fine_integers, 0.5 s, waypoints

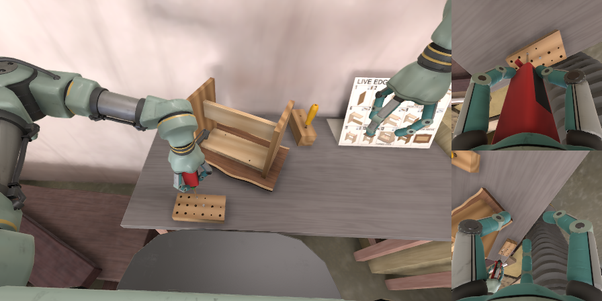R 453 -373 1217, 0 0 -100, -100 0 0, 60, tips 0 -38 147, 33 19 146, -32 19 146. L 398 116 1035, 2 0 -100, 0 -100 0, 39, tips 0 24 145, 19 -17 146, -31 -9 146. Base. Head 2 50. Camera 104 1 1528, 63 2 -77, 3 -100 0
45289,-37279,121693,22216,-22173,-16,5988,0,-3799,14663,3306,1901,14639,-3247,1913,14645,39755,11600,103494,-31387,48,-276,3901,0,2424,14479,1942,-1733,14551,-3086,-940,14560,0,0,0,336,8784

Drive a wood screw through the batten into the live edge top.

45268,-37281,121704,22220,-22179,-14,6012,0,-3752,14587,3351,1970,14696,-3336,1947,14633,39766,11570,103075,-31384,47,-278,2389,-100,-771,12481,-1854,482,11456,1629,1339,11164,2,-5,-2,333,8783
